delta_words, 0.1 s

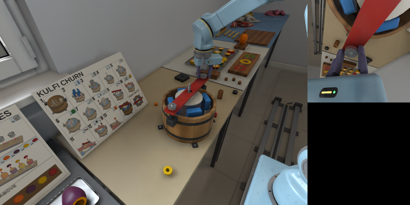R 179 365 637, 0 100 0, -100 0 -7, 36. Base. Camera 564, -4 62 78, 100 6 0

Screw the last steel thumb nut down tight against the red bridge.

R right 2 near 8 ccw 27 B500500500
